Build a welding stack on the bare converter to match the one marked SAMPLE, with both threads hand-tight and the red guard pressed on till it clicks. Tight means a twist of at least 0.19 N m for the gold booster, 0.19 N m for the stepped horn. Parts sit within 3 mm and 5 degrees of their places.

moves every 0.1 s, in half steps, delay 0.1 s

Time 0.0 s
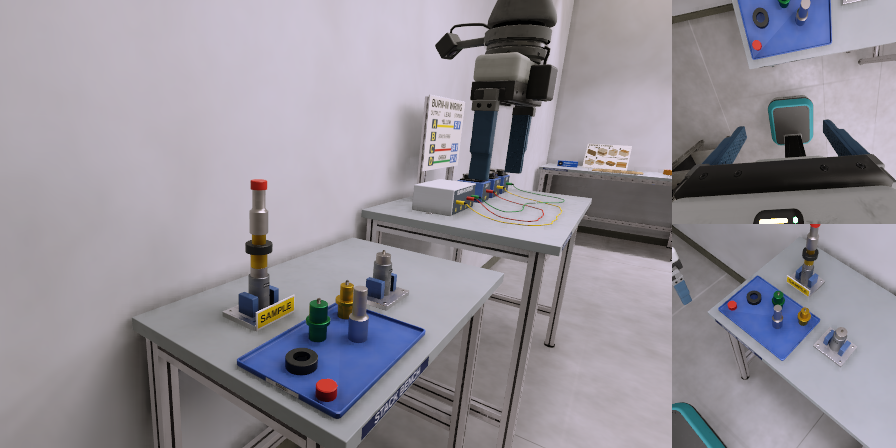C514 R550511374499600500564500577110e619409330

hold
B504500500
B513500500
B524500500
B533500500
B538500500
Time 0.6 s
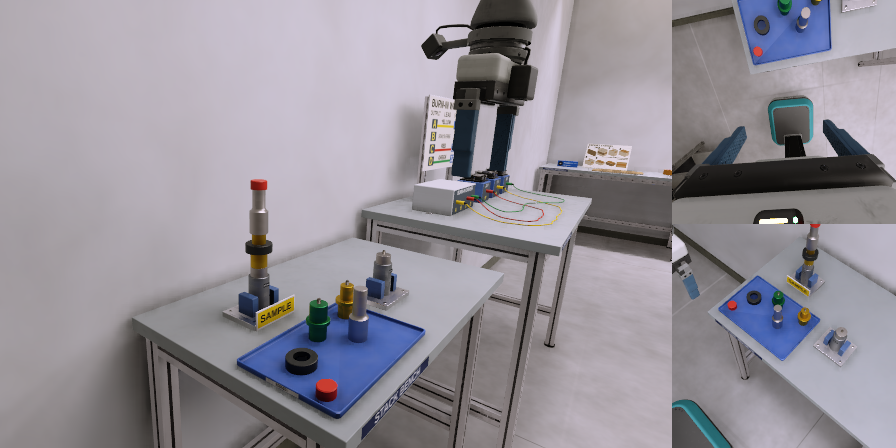C514 R544511379499600500564500577110e615409333

B537500500
B531500500
B521500500
hold
hold
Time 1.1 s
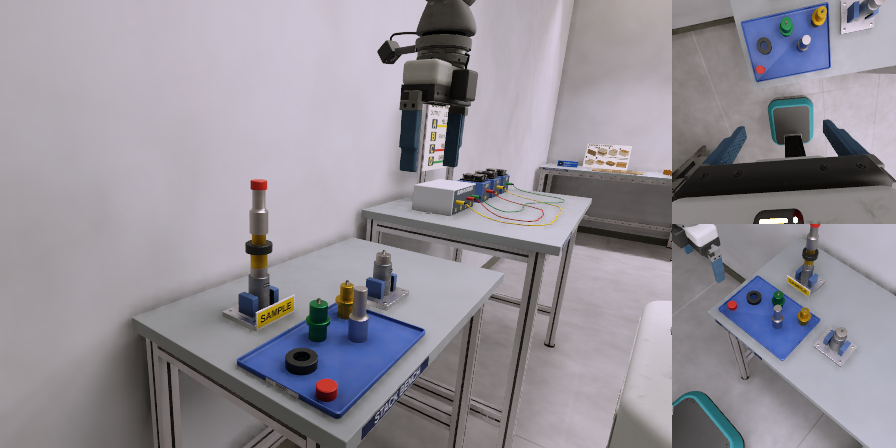C514 R532511389499600500564500577110e602409344

hold
hold
hold
hold
hold
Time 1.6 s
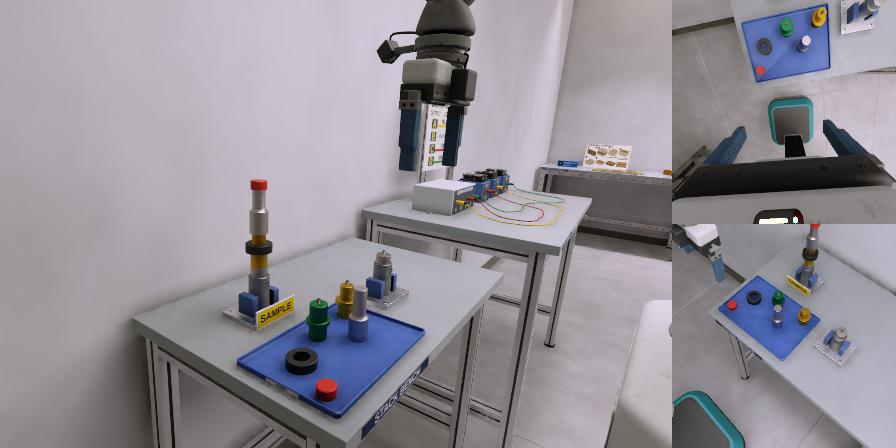C514 R532511389499600500564500577110e602409344

hold
R497508509500494500460
R493518519499488497460
R487534538499478497460
R479546552500470500460
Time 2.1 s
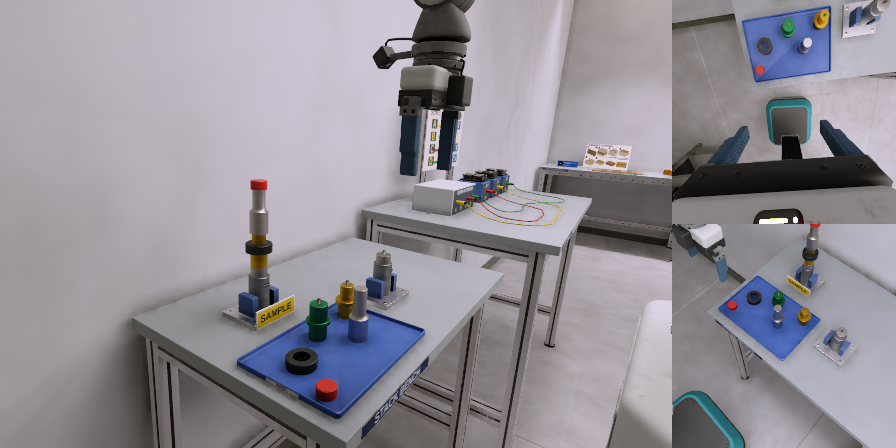C514 R531513392500600500559500581097e599409346

R477554560500464500460
R478556562500464500463
R477558564500462500500
R475556563501462503500
R475556563501462503500
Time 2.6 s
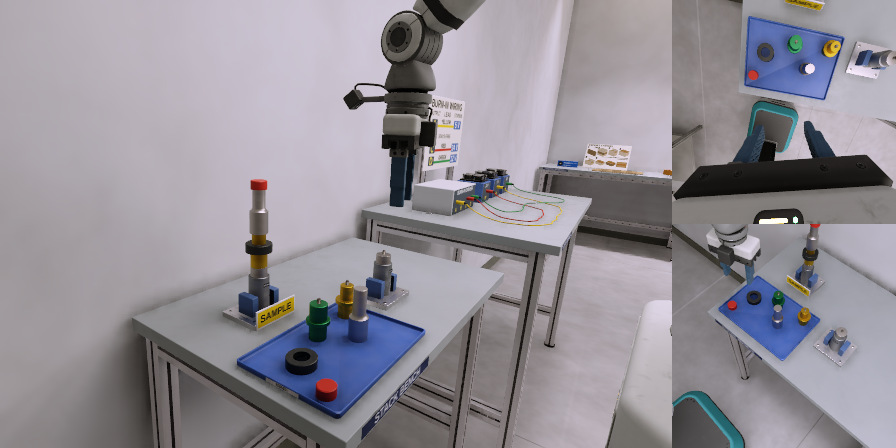C514 R525528408500600499529500596052e584414360

R476556561500462500500
R477558564500462500500
R475558563502464501500
R475556563502464501500
R476556561500462500500
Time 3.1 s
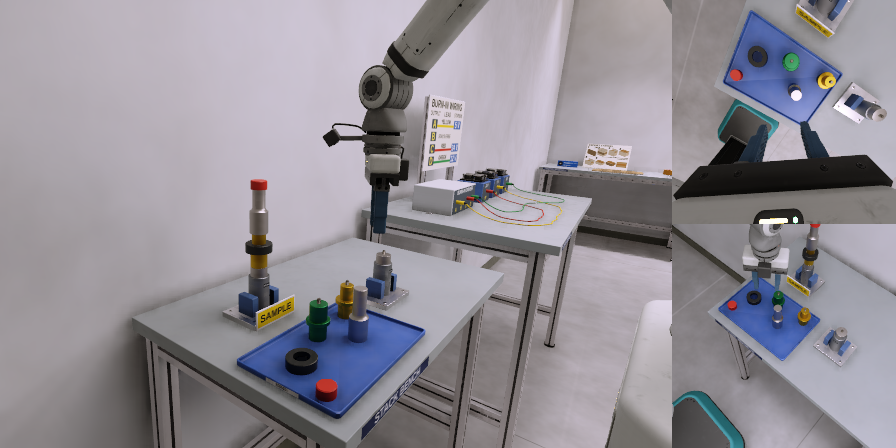C514 R518544425500600500495500600046e571424375

R477556564499462502500
R477558564501462503500
R476556561502462501500
R476556561502464501500
R476556561500464500500
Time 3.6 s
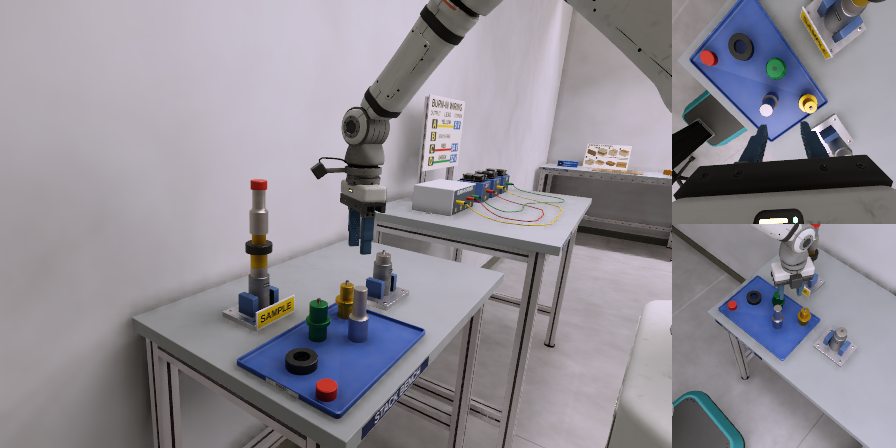C514 R512559442500600500460500592046e561438390

R479552558499466502500
R485538543501474503500
R491522526502484501500
R496508511
R499504504
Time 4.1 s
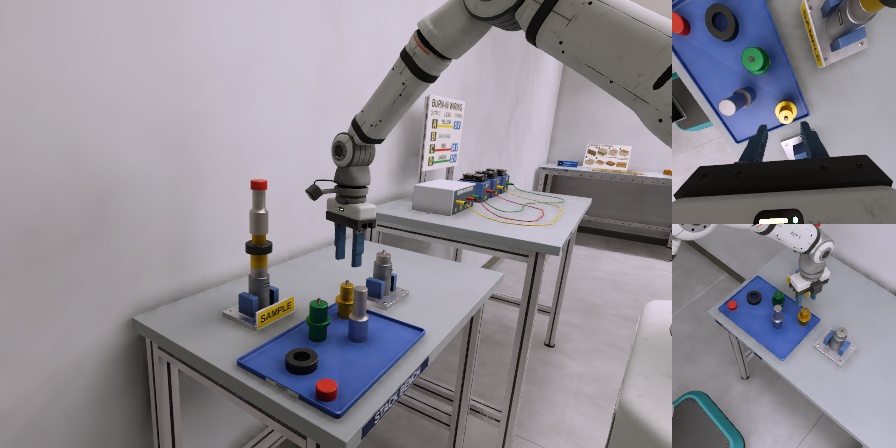C514 R508569453500600500440500580046e556451400

hold
hold
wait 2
R500508500
R502520501
R501536503
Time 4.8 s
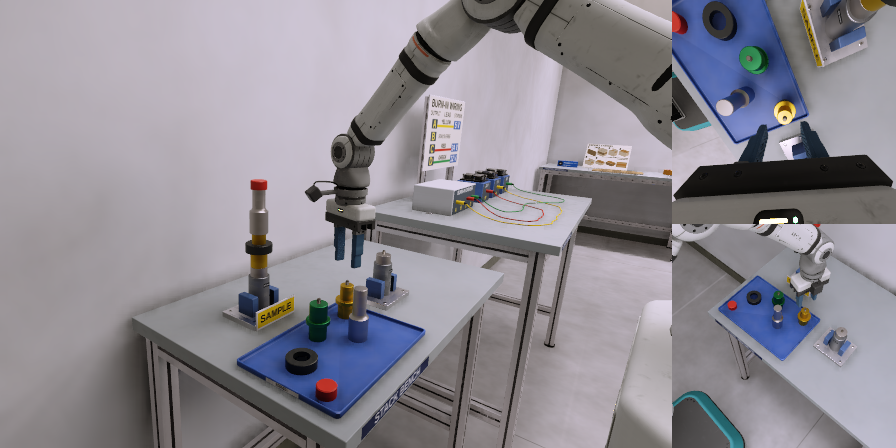C514 R508570454500600500440500580046e555452401

R503548503
R501550503
R502544501
R500540500
R501540498
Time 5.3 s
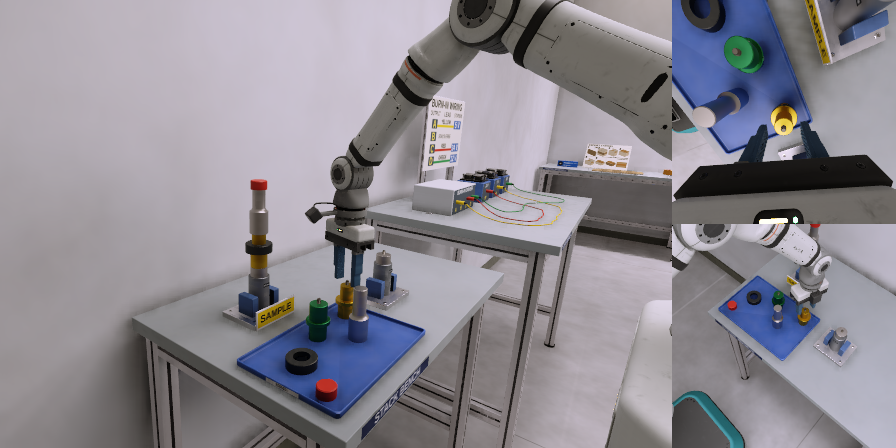C514 R508582454500600500440500580046e553459404

R500532500
R500524500
R500512500
hold
hold
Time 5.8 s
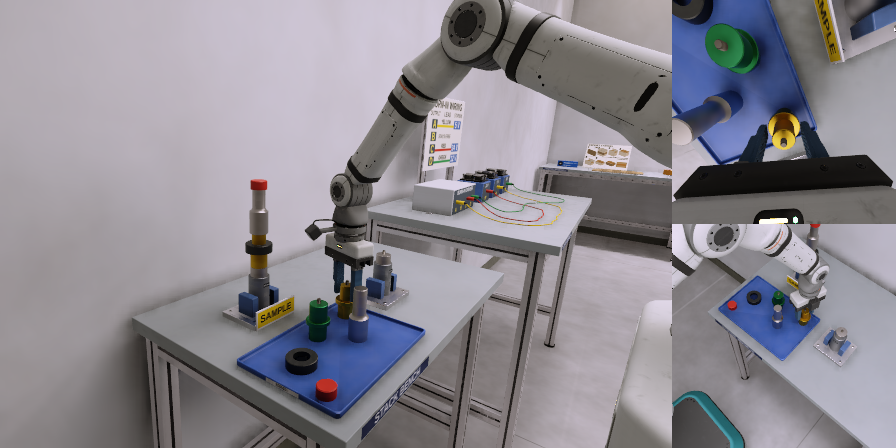C514 R508589454500600500440500580046e551464406

R500500500500500500460
R500500500500500500460
R502500501500500500460
R503498499500500500462
R500498500
hold
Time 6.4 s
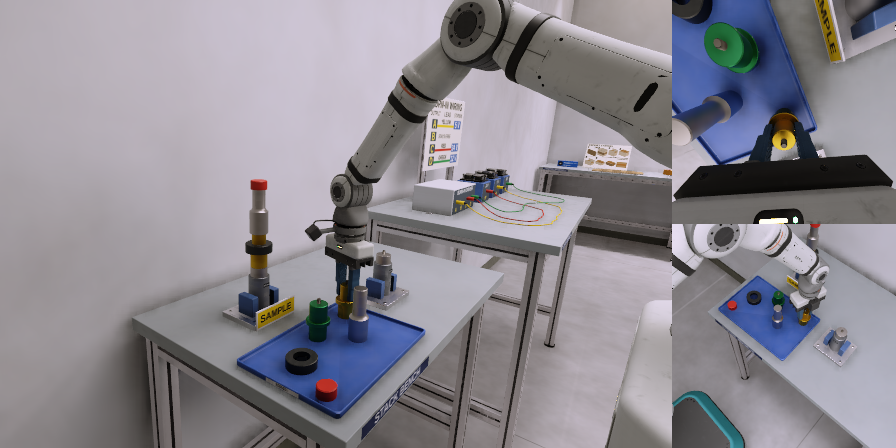C514 R508589454500600500440500580029e551464406

R500496500500498500500
R500488500500494500500
R502476501500490500500
R504458506500480500500
R507444515499472502500
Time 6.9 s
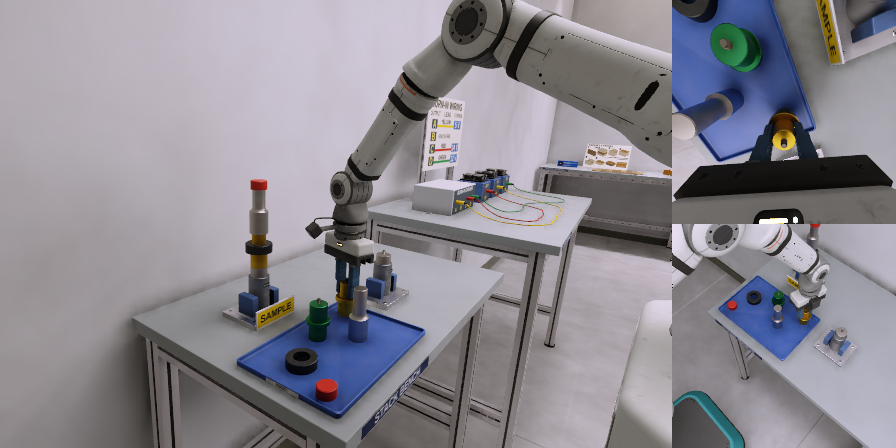C514 R508587455500600500437500577029e552463406

R513442530499468502500
R518446540500468500500
R520450545500468500500
R519452543500468500500
R516464533500476500500
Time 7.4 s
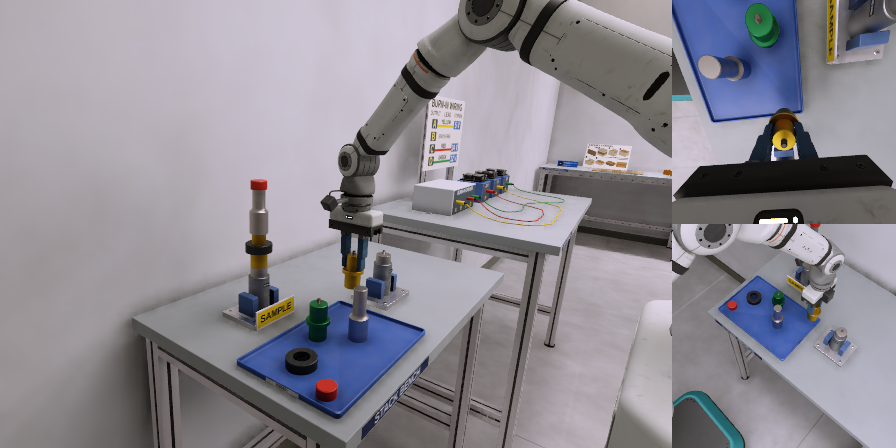C514 R511573463500600500418500557029e557457406

R510478520500486500500
R506490508500494500500
hold
hold
R500498500
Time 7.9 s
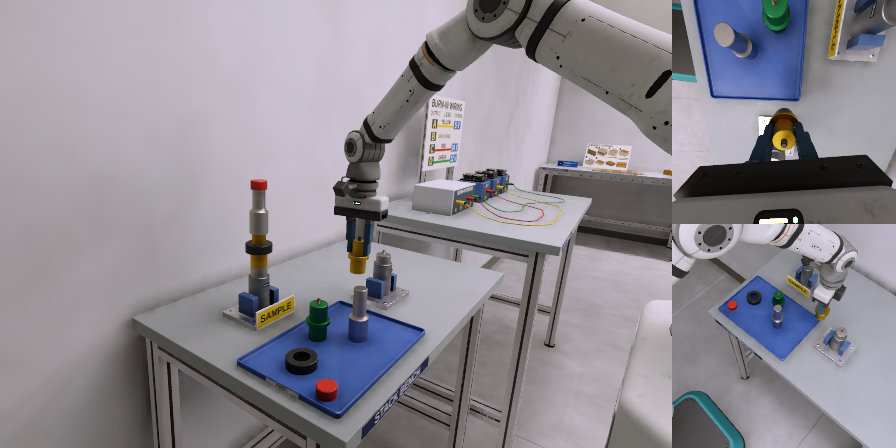C514 R514568468500600500411500546029e560456407

R499496502500498500500
R504490508500492500500
R508482513500486500500
R513470524500476500500
R516462531500468500500
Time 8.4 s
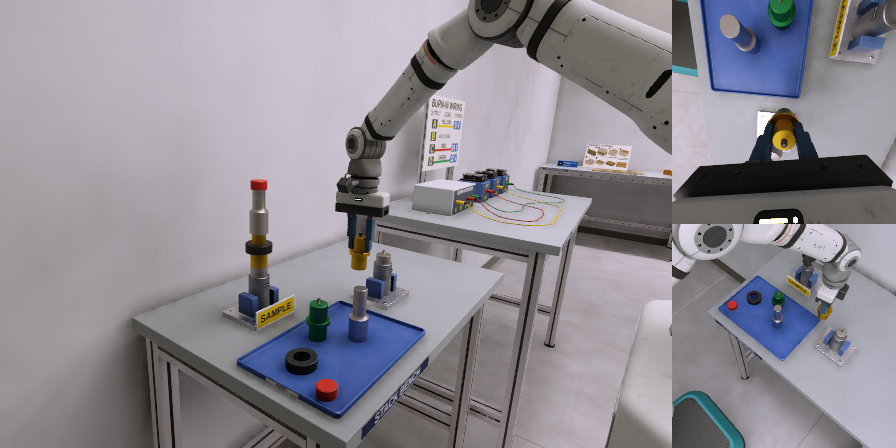C514 R515566469500600500409500541029e561456407

R518458538500464500500
R518458538500464500500
R519458536500464500500
R518458534500464500500
R515466529500472500500
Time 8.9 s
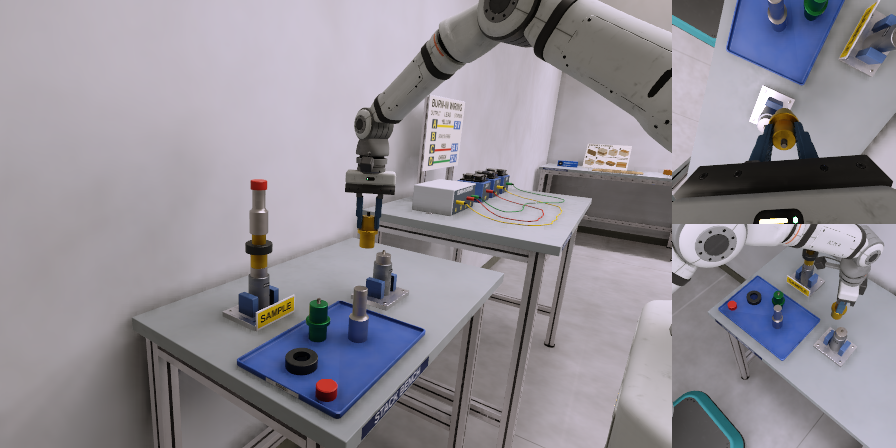C514 R520555479500600500400500506029e565455410

R510476520500480500500
R503488510
hold
hold
R511502500
R521508501
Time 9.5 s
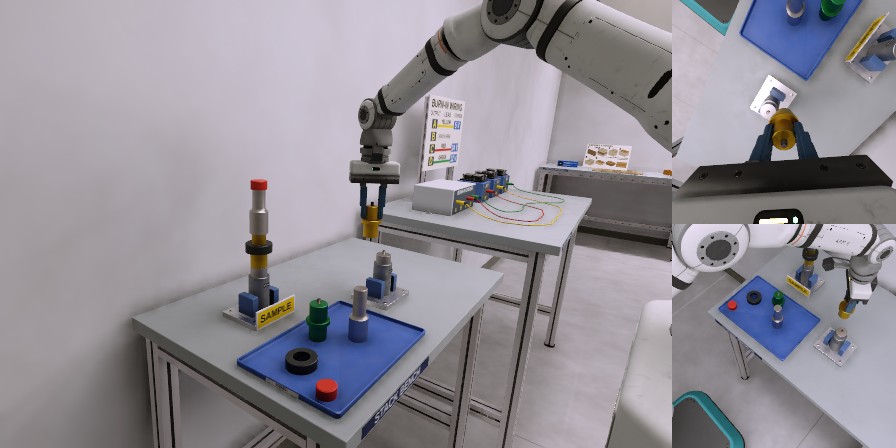C514 R521551483500600500400500494029e566455411

R535514504
R543520505
R533524501
R519526500
R506526500
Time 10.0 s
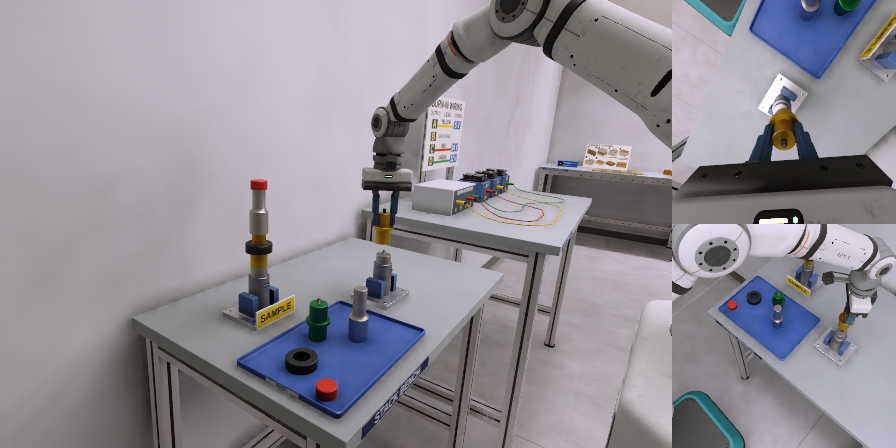C514 R529556484500600500400500494029e570454412

R501524498
R501518498
R501512498
R499508497
hold
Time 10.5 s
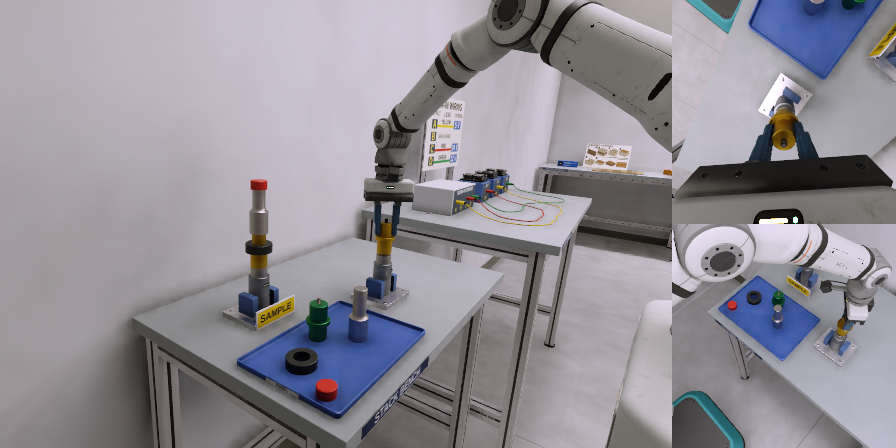C514 R530561484500600500400500494029e570456414

hold
R498506499500544500500
R498506499500588500500
R498506499500608500500
R498506499500610500500
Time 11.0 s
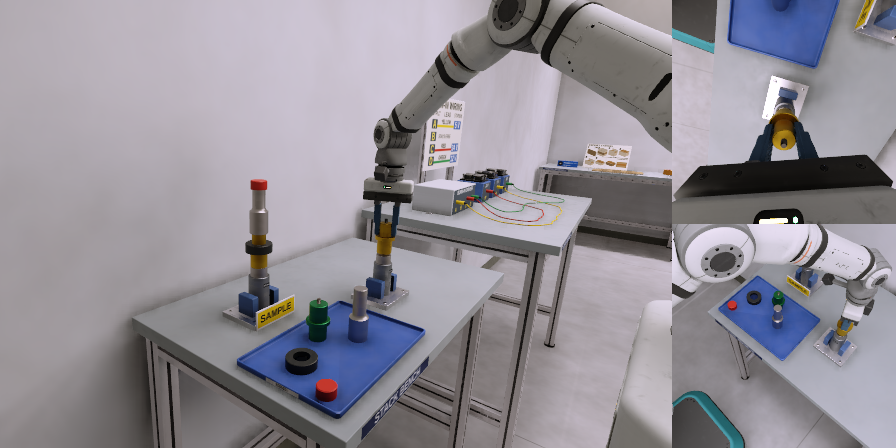C514 R530561484500600500406500534029e570456414

R498506499501610498500
R498504499501610498500
R498504499501610498500
R499504497501610498500
R499504497501612498500
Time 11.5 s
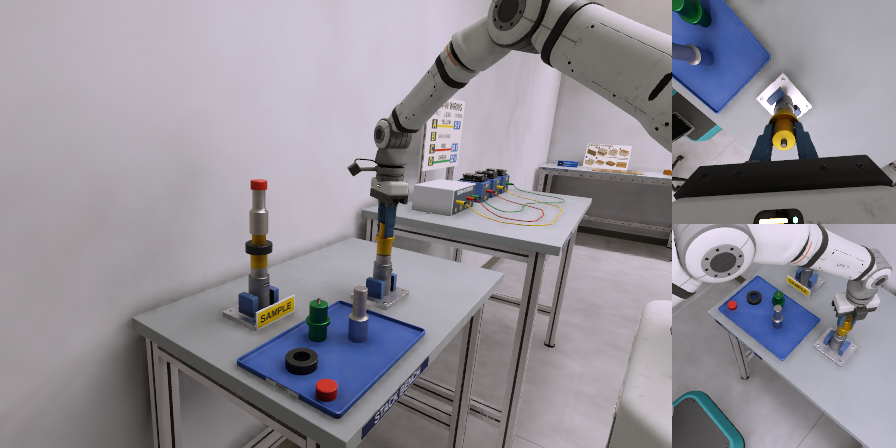C514 R530561484499600500478500598029e570456414

R499504497501612498500
R499504497499610497500
R499504497499610497500
R499504497499610497500
R498504499499610497500
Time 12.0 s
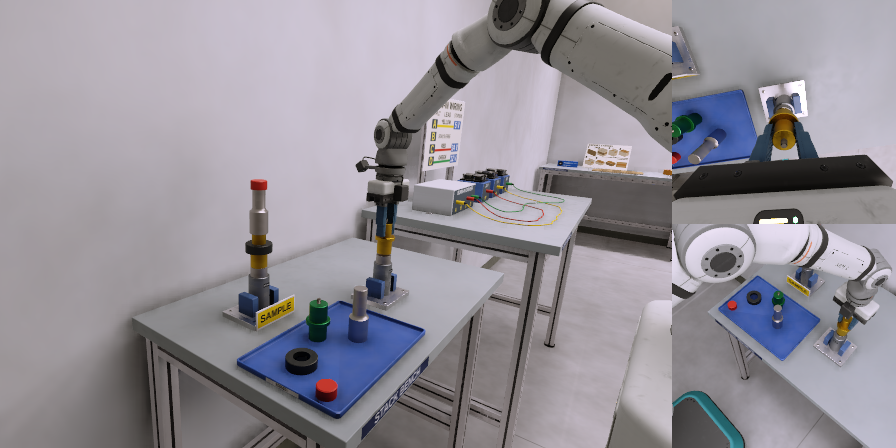C514 R530561484499600500564500577029e570456414

R498504499499610497500
R498504499501610498500
R498504499501610498500
R498502499501612498500
R498502499501612498500
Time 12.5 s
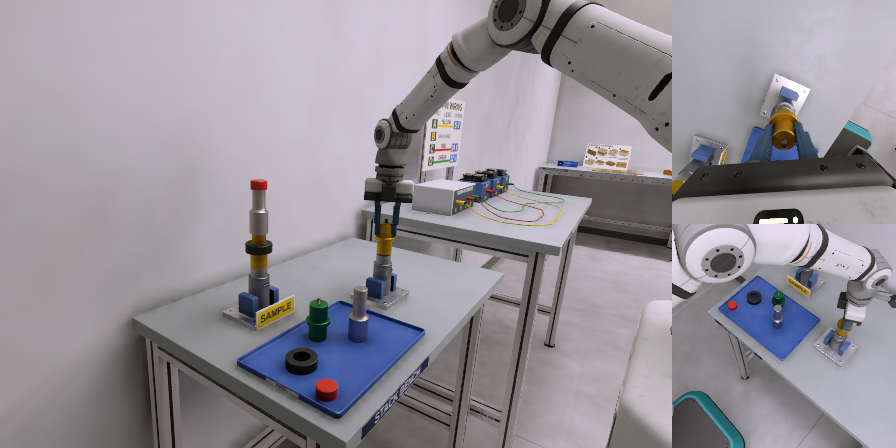C514 R530561484499600500598501478029e570457414

R498502499501610498500
R500502500499610497500
R500502500499610497500
R500502500499610497500
R500502500499610497500
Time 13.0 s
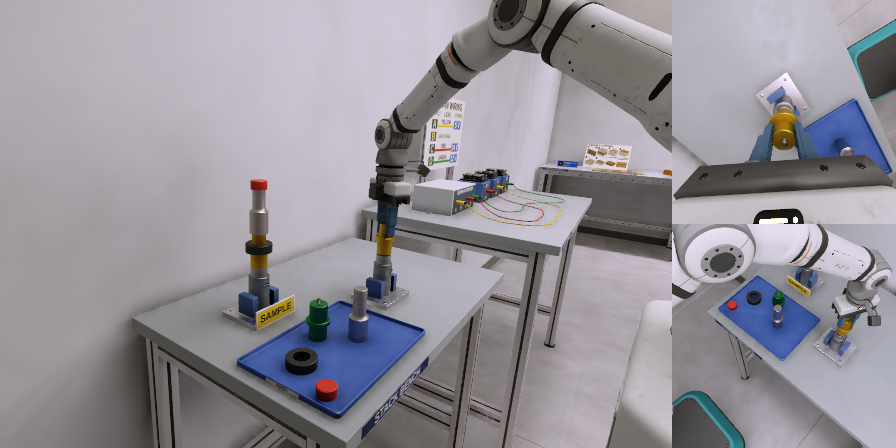C514 R530561484499600500543501410029e570456414

R500500500499610497500
R500498500499610497500
R500496500499610497500
R500496500499604497500
R500496500499566497500
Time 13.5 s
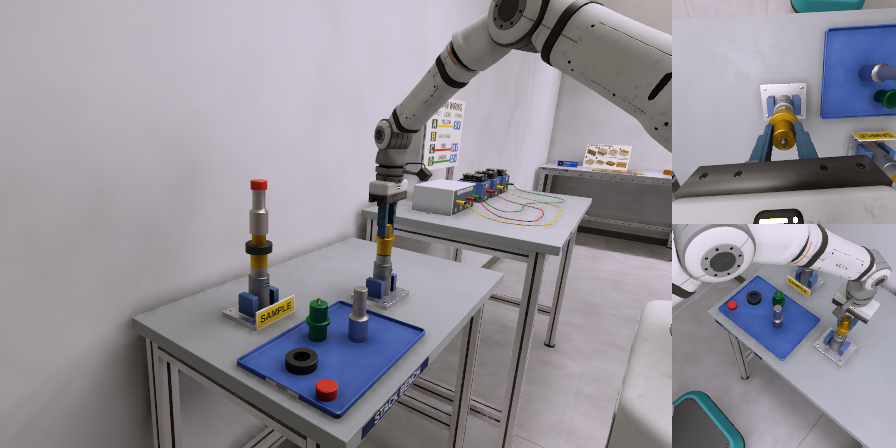C514 R530561484499600500439500421029e570456414

hold
hold
hold
R500496500500500500531
hold
hold
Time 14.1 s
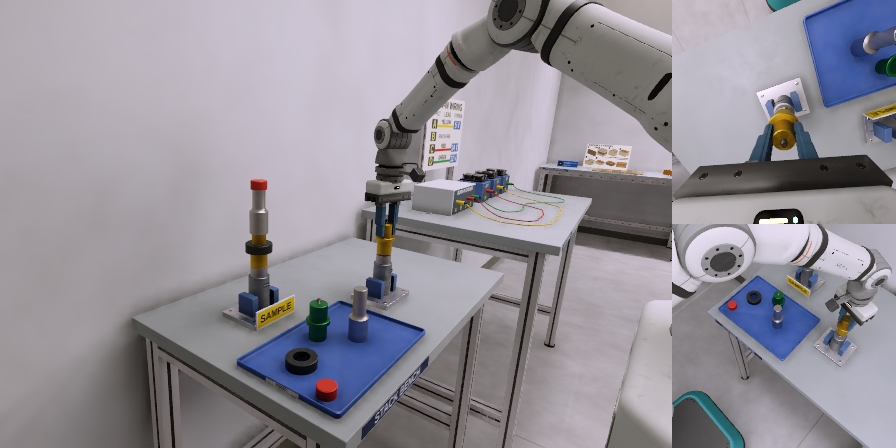C514 R530561484500600500424500435030e570456414

hold
hold
hold
hold
hold
R500500500500476500500
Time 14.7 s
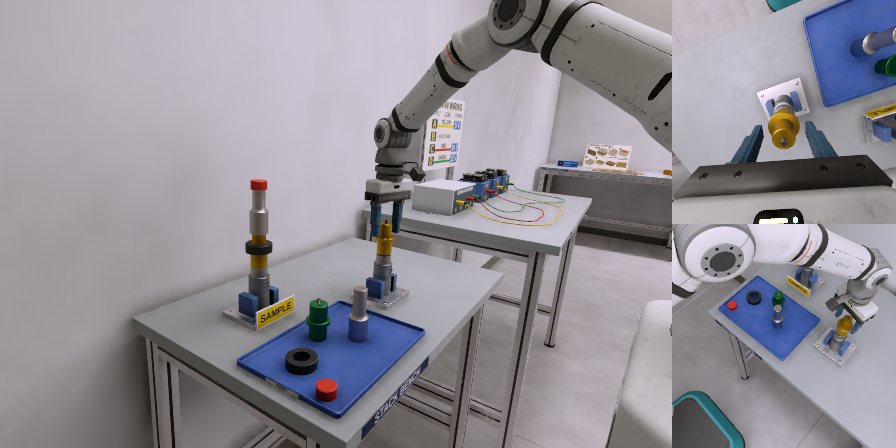C514 R530561484500600500424500434060e570456414

R500502500498430499500
R501502498498398499500
R501504498499388502500
R500502500499388502500
R500502500499388502500
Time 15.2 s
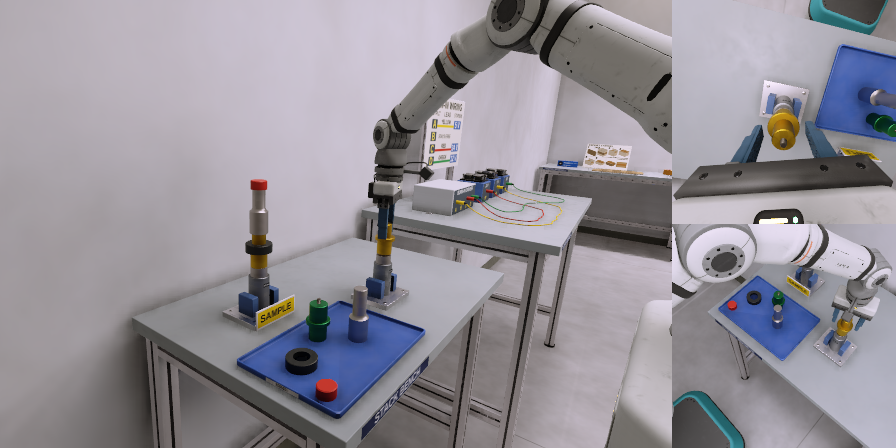C514 R530561484500600500479500402060e570457414

R500504500500386500500
R500504500500386500500
R500502500499386502500
R500502500497388501500
R502502501498388499500
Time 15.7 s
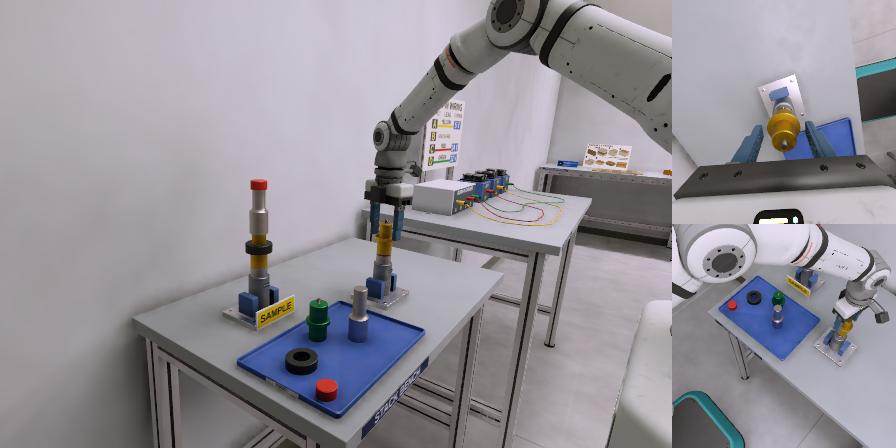C514 R530562484500600500567500425060e569457414

R500502500500386500500
R501502498499386502500
R501502498499386502500
R500502500500388500500
R500502500500388500500
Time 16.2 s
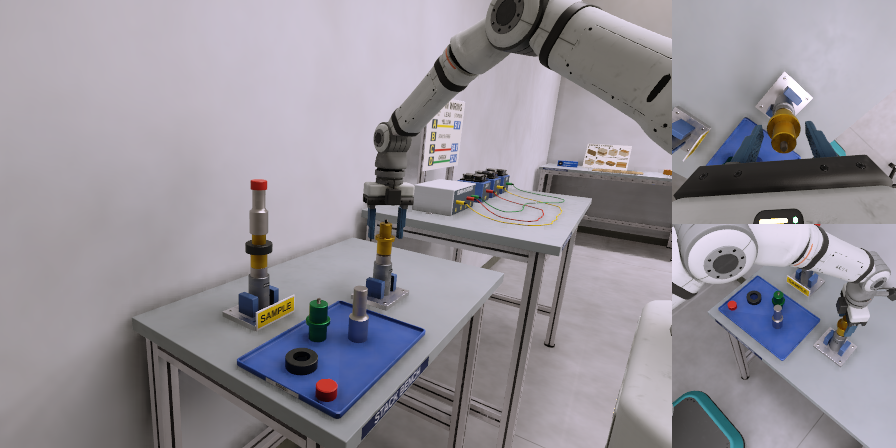C514 R530563484500600500595500530060e569457414

R500504500500386500500
R502504501497386501500
R500502500497386501500
R500502500500388500500
R501502498500388500500
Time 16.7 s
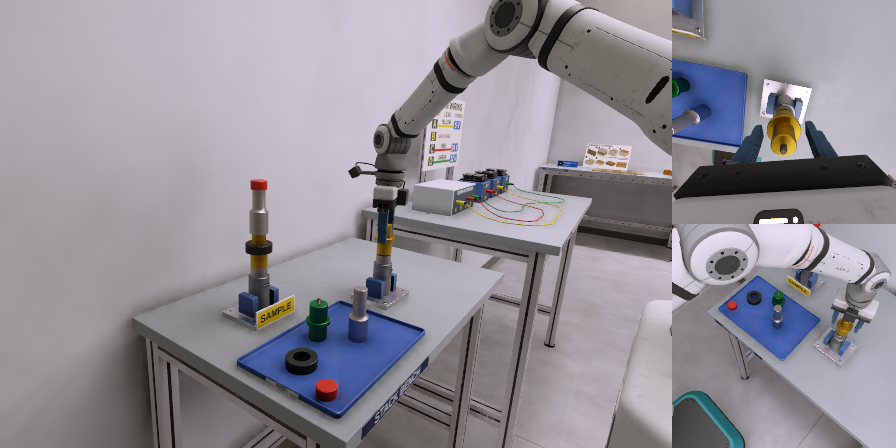C514 R530564484500600499522501598060e569458415

R501502498499386502500
R500504500499386502500
R500504500500388500500
R500502500500388500500
R500502500499386502500
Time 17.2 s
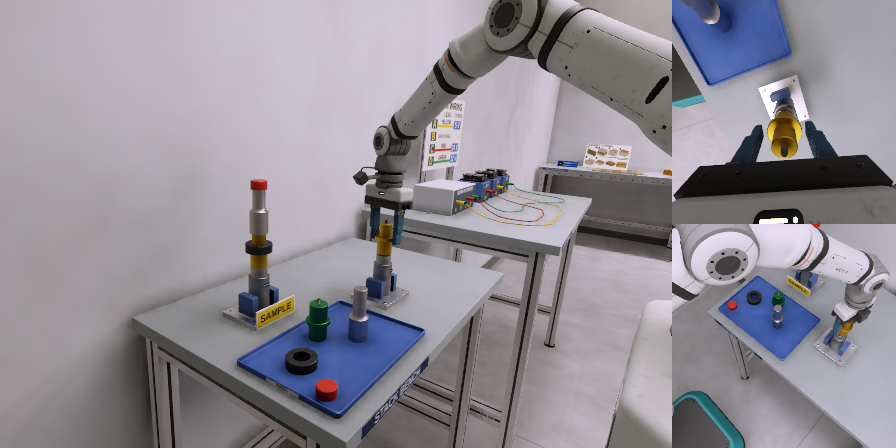C514 R530565484500600500427500568060e569458415

R500502500499410502500
R500502500500456500500
R500500500
hold
R500498500500500500460
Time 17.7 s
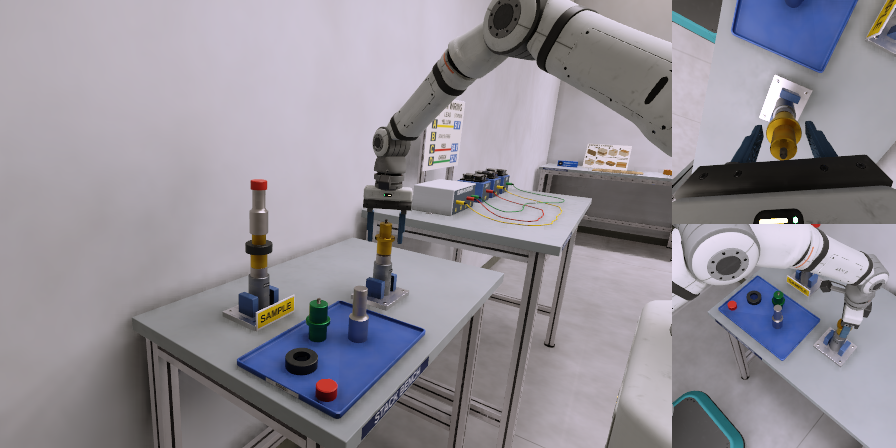C514 R530565484500600500401500513060e569459415

R500500500500500500460
R500500500500500500460
R500500500500500500460
R500498500500500500460
R500498500500500500490
R500498500500526500490
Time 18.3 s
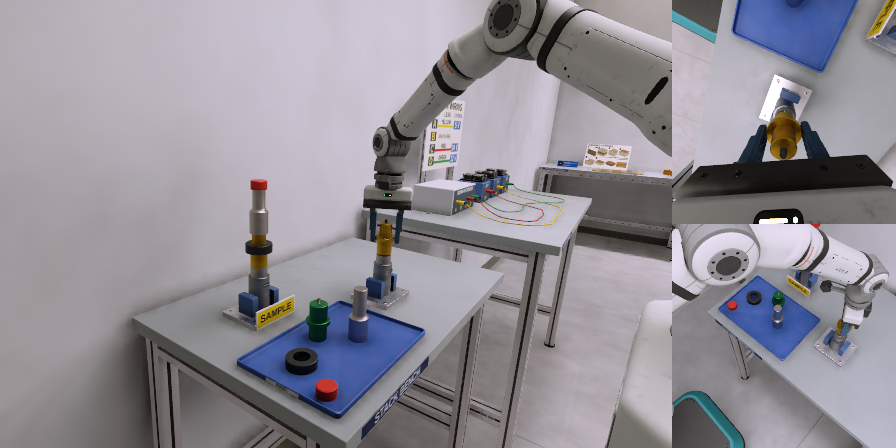C514 R530566484500600500401500513047e569459415

R500500500500570500490
R500500500500602500500
R500500500503612499500
R500500500503612499500
R500500500501612498500
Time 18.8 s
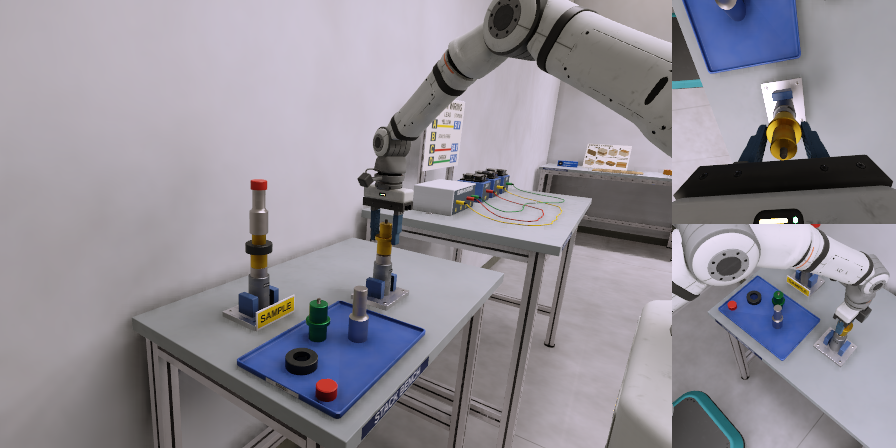C514 R530566484500600500429500570047e569459415

R501500498500614500500
R501500498501614498500
R501500498501614498500
R501500498501614498500
R501500498501614498500
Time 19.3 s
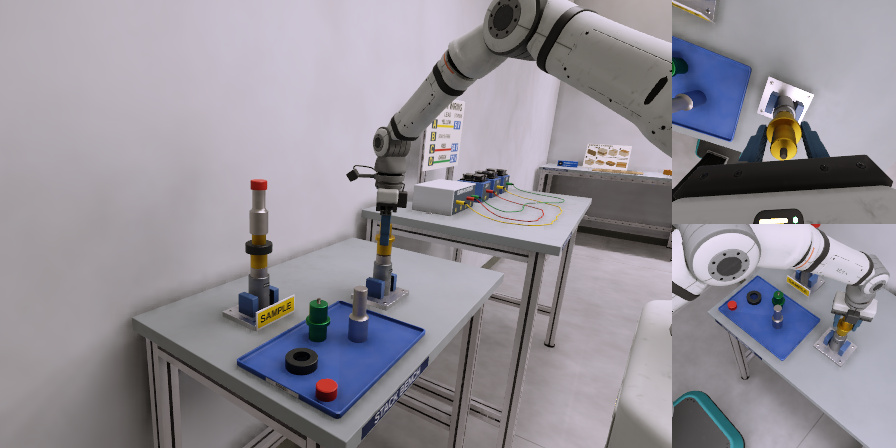C514 R530566484500600500514500599047e569459415

R501500498501612498500
R501500498501612496500
R501500498501614496500
R501500498501614496500
R501500498501614496500
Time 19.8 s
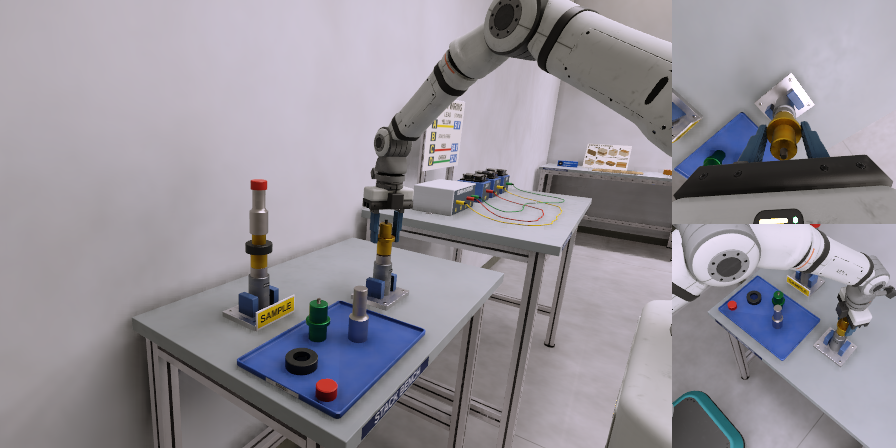C514 R530566484499600500596501527047e569459415

R501500498499614496500
R501500498499612496500
R501500498499612496500
R501500498499614496500
R501500498497614497500
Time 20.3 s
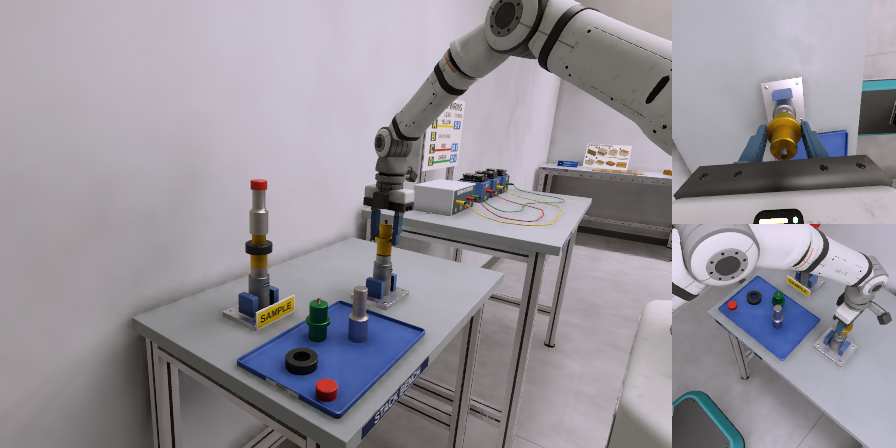C514 R530566484499600501572502431047e569458415

R499500497496614499500
R499500497498614499500
R499500497498614499500
R499500497498612499500
R499500497498612499500
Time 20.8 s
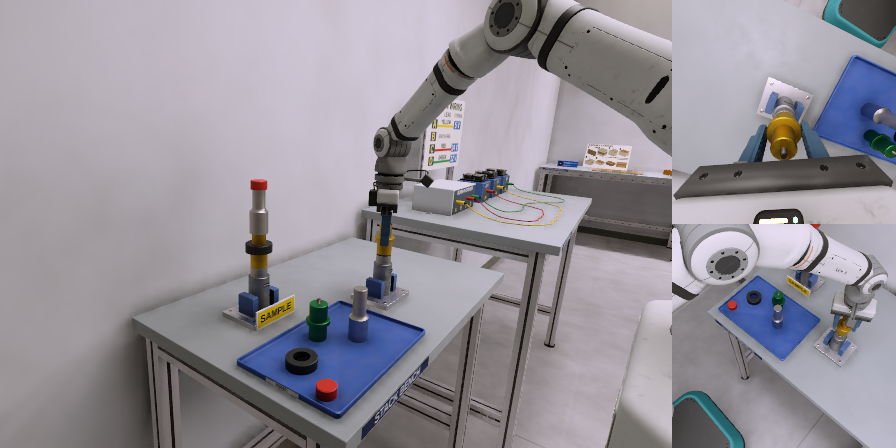C514 R530566484500600501486501401047e569458415

R501500498498590499500
R500498500498546499500
hold
hold
hold
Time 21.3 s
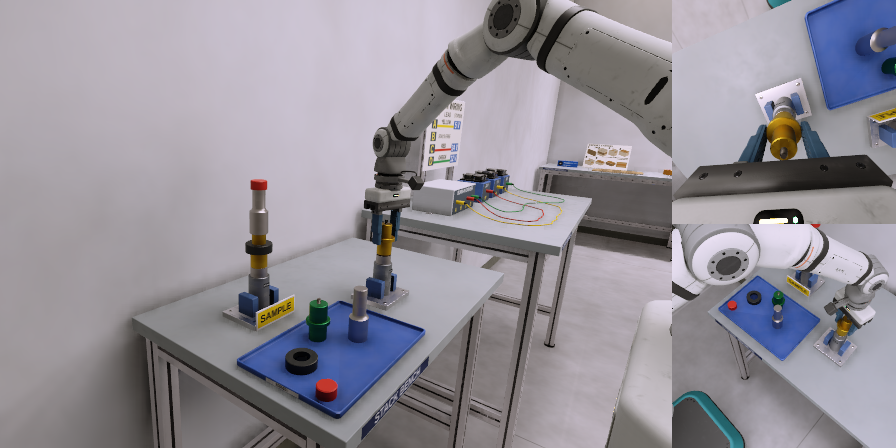C514 R530566484500600500424500435047e569459415

hold
hold
hold
hold
R500496500499500502515
R500496500499500502512
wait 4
R500500500500474500500
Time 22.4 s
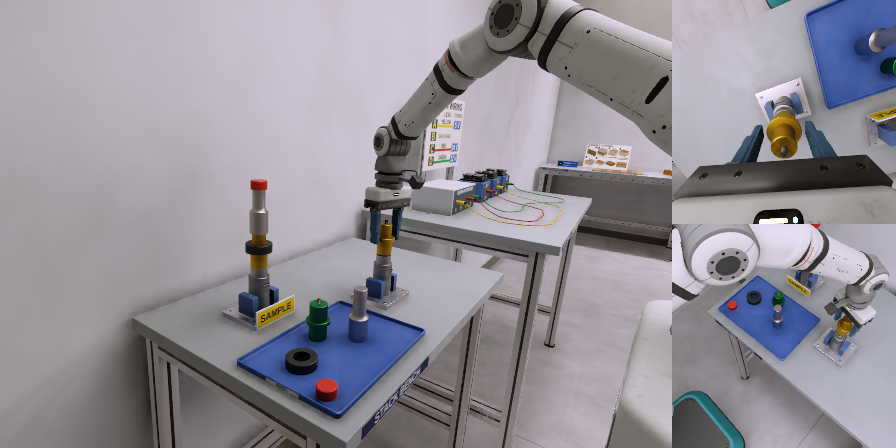C514 R530565484500600500424500435059e569458415

R500500500500430500500
R500500500500398500500
R501500498500388500500
R501500498498388499500
R500500500497388501500
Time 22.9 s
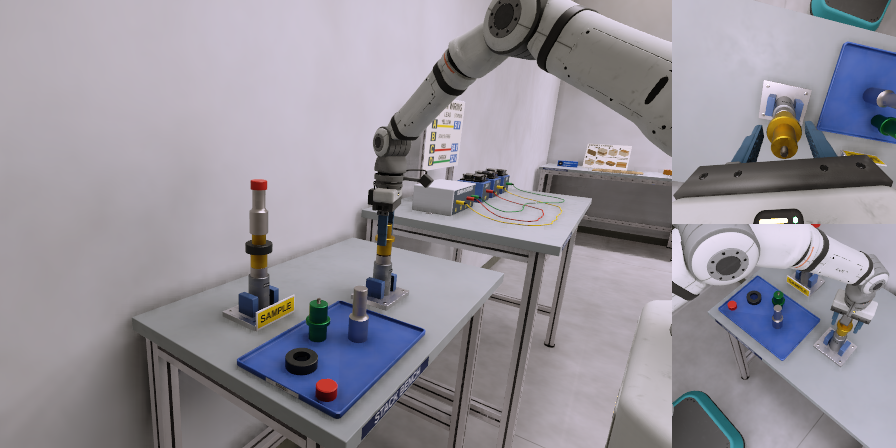C514 R530565484500600500479500402059e569458415

R500500500499386502500
R500500500499386502500
R500498500500386500500
R500500500500388500500
R501500498497388501500
